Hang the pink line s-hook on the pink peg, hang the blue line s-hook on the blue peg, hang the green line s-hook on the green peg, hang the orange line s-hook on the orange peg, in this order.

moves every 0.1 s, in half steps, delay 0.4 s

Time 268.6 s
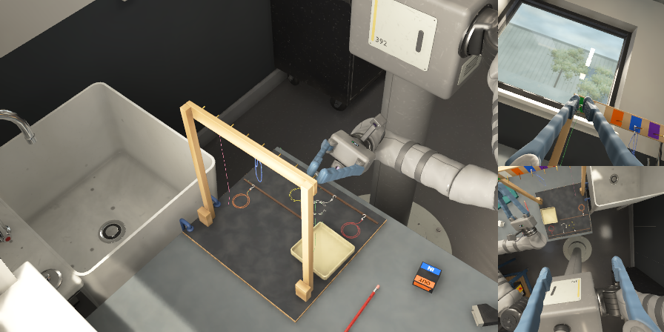C551 R516683523500600500427500569124e484654591 L515729427447455428427481566007e614745421

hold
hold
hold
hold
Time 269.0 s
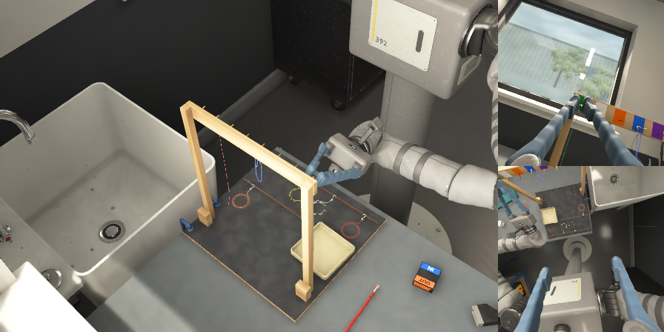C551 R516683523500600500427500569124e484654591 L514730425447455428427481566007e614744421

L500500500500500500508
hold
hold
hold
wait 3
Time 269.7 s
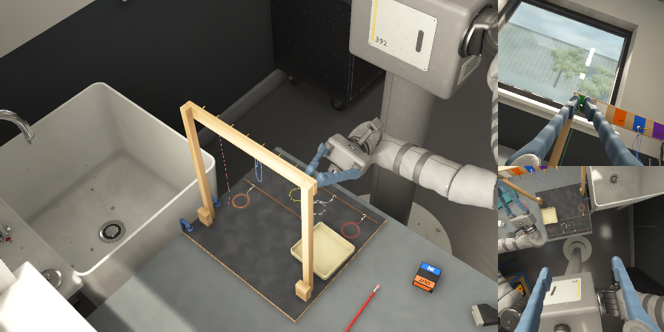C551 R516683523500600500427500569124e484654591 L514730425447455428427481566007e614744421

hold
hold
hold
hold
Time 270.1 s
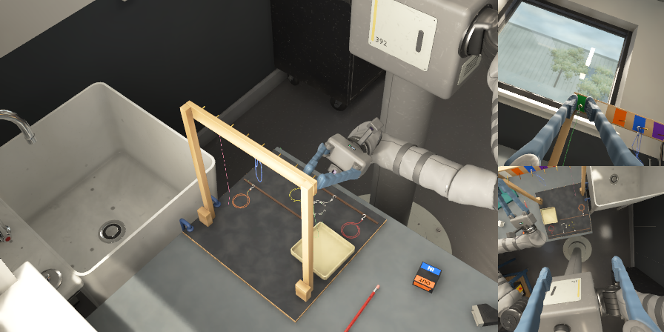C551 R516683523500600500427500569124e484654591 L514730425447455428427481566015e614744421

hold
hold
hold
hold
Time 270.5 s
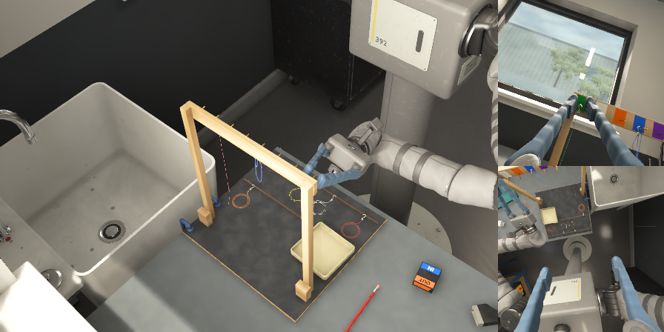C551 R516683523500600500427500569124e484654591 L514730425447455428427481566015e614744421

hold
hold
hold
hold
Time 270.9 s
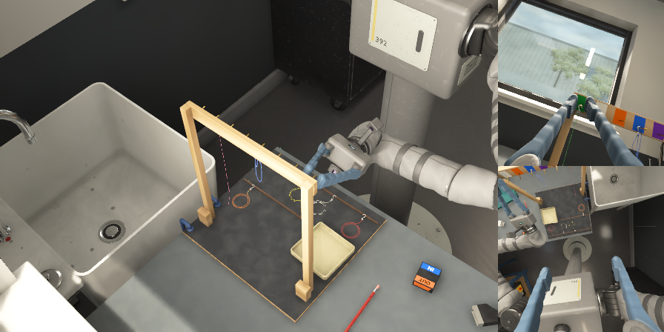C551 R516683523500600500427500569124e484654591 L514730425447455428427481566015e614744421

hold
hold
hold
hold
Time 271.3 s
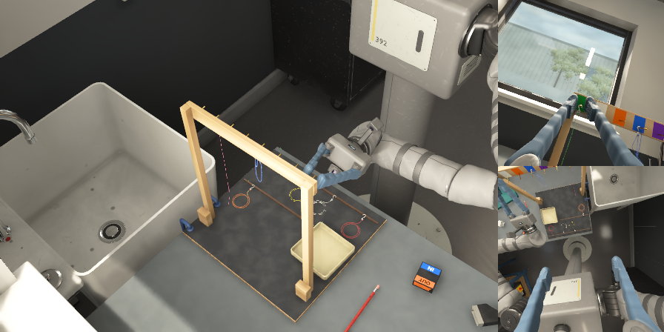C551 R516683523500600500427500569124e484654591 L514730425447455428427481566015e614744421

hold
hold
hold
hold
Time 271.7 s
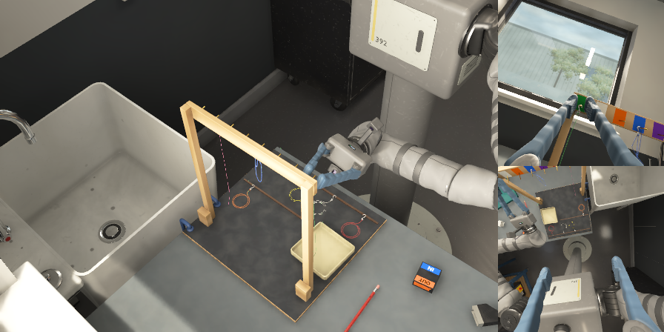C551 R516683523500600500427500569124e484654591 L514730425447455428427481566015e614744421

hold
hold
hold
hold
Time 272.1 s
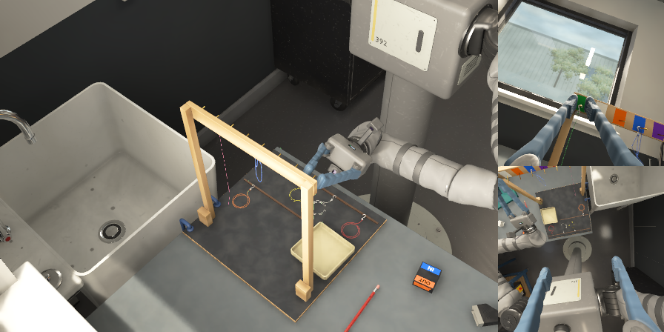C551 R516683523500600500427500569124e484654591 L514730425447455428427481566015e614744421

hold
hold
hold
hold
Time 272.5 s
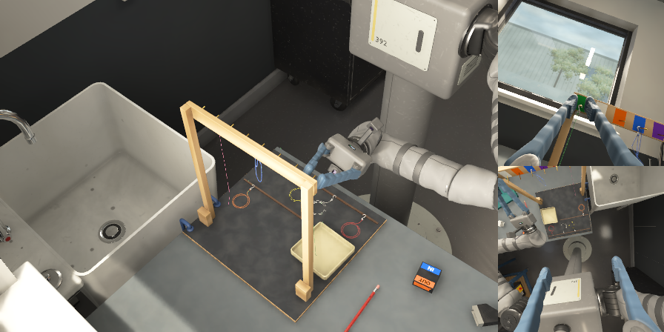C551 R516683523500600500427500569124e484654591 L514730425447455428427481566015e614744421

hold
hold
hold
hold
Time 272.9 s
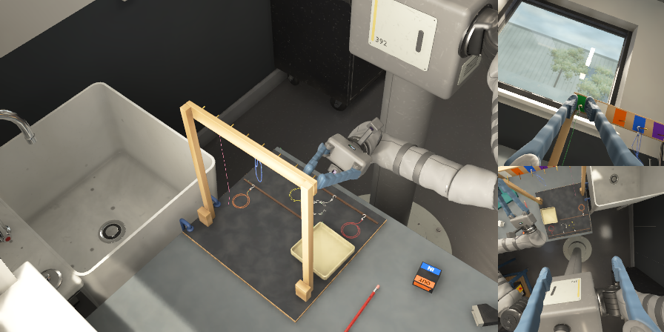C551 R516683523500600500427500569124e484654591 L514730425447455428427481566015e614744421

hold
hold
hold
hold
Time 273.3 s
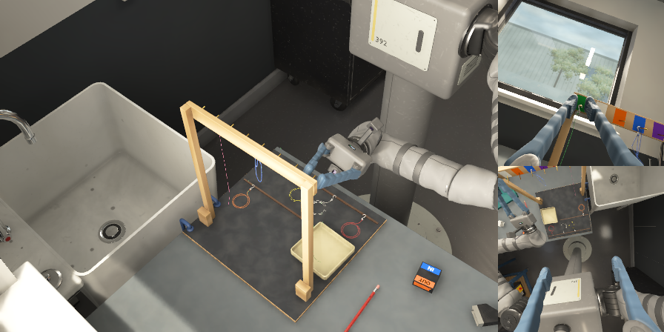C551 R516683523500600500427500569124e484654591 L514730425447455428427481566015e614744421

hold
hold
hold
L505500505
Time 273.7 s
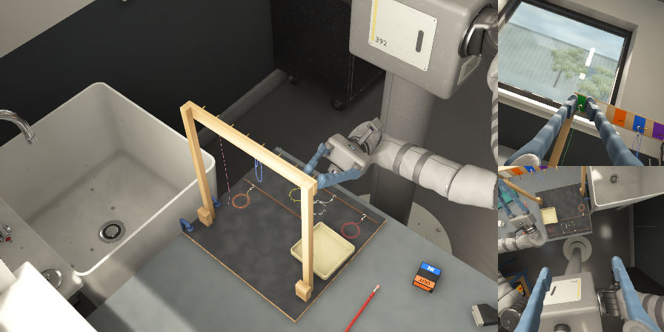C551 R516683523500600500427500569124e484654591 L514730425447455428427481566015e614744421

L510498510
L517496519
L520496526
L514504527497500493500
L501516529495498483500e494498501
L489528531491496472500e486490500
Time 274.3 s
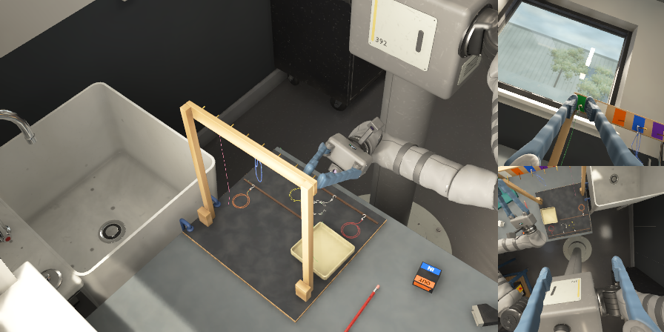C551 R516683523500600500427500569124e484654591 L515730426447455428427481566015e614745421

L477536537488496463500e475486502
L475542540485496457500e473486502
L475544542483496455500e471486503
L474546544482498452500
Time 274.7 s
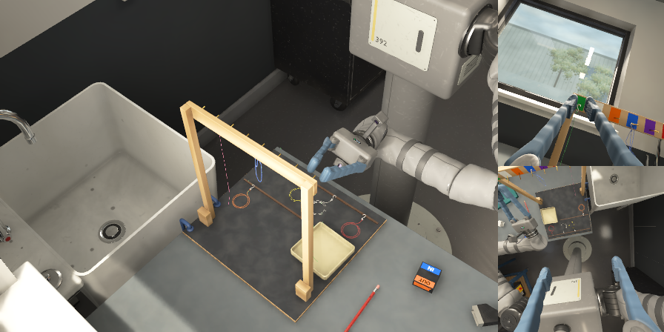C551 R516683523500600500427500569124e484654591 L517730429445456429426484566015e615746422

L474548544480498452500
L474548544479498454500
L476548543479500454500e466484506
L476548543479500454500e464480506
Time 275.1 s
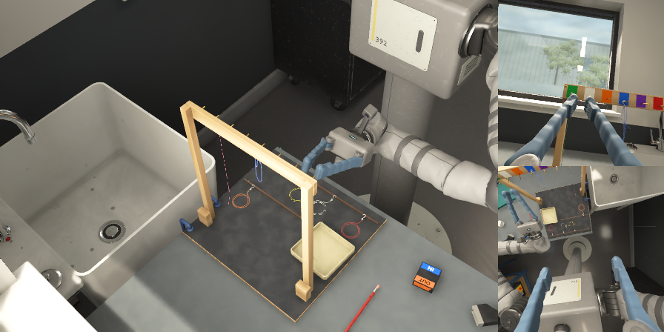C551 R516683523500600500427500569124e484654591 L513737436437464431424508564015e609743422

L476548543477500454500e462478508
L476548543477502454500
L475548542477502454500
L476548543477504454500
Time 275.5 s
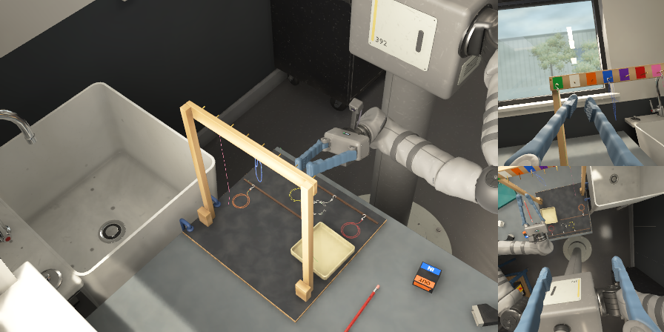C551 R516683523500600500427500569124e484654591 L510744442431472433428531562015e606742423

L475548542477504454500e457478513
L477550541477504454500e455474515
L477550541477504454500
L477548541477506454500
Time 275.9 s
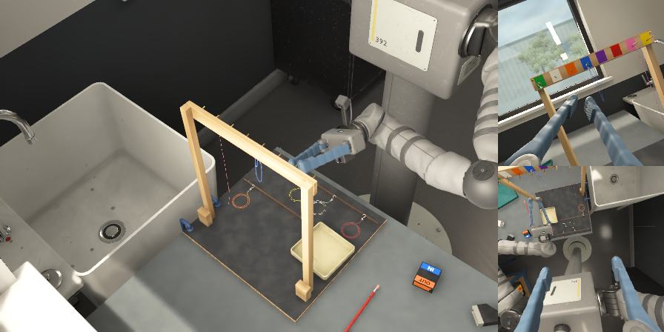C551 R516683523500600500427500569124e484654591 L505752450424484437441558556015e598739425

L477550541477508456500
L479548541477508456500e454468521
L479550541475508455500e451466524
L479550539475510455500
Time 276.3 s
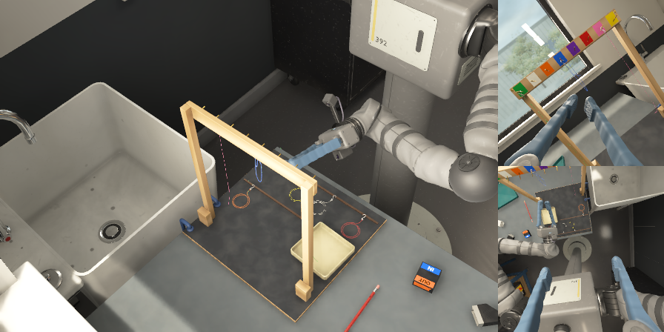C551 R516683523500600500427500569124e484654591 L502759456421494440456575549015e593736426

L479550539475510455500
L481550539475512457500
L481548539475512457500e450464532
L483550540475512457500e449462536
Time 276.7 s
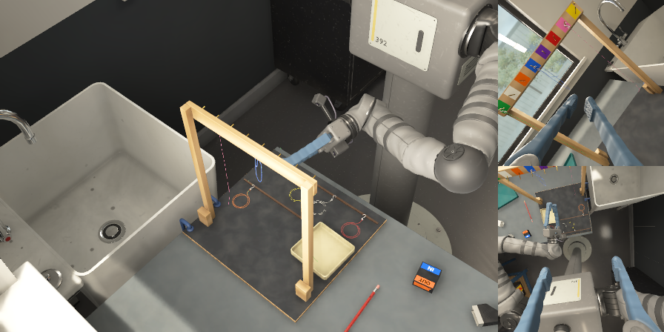C551 R516683523500600500427500569124e484654591 L498768463418507443481591538015e584731431

L483550540475512457500e449460538
L483550540475514457500e451462540
L483548540475514457500e452462543
L483548538475516457500
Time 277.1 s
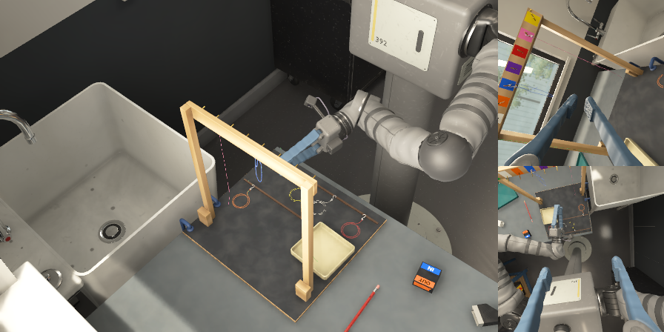C551 R516683523500600500427500569124e484654591 L496775468417517446502596527015e578727434

L483548538475516457500
L485550538477516457500
L485548538477516457500
L485548540477518457500
